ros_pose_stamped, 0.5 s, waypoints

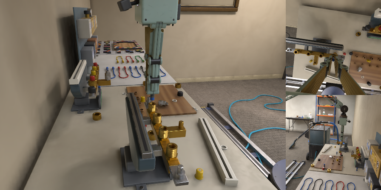R 1008 142 186, 0 0 -100, 1 -100 0, 11. Base. Camera 1117 659 379, -15 -91 -39, -99 16 1
pose: {position: {x: 1.0080, y: 0.1423, z: 0.1864}, orientation: {x: 1.000, y: 0.004, z: 0.000, w: 0.002}}
gripper: {position: 0.0105}
base: {forward: 0.0000, left: 0.0000, turn_left: 0.000}

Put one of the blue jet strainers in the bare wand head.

pose: {position: {x: 1.0083, y: 0.1408, z: 0.1752}, orientation: {x: 1.000, y: 0.004, z: 0.001, w: 0.002}}
gripper: {position: 0.0086}
base: {forward: 0.0000, left: -0.0002, turn_left: 0.000}
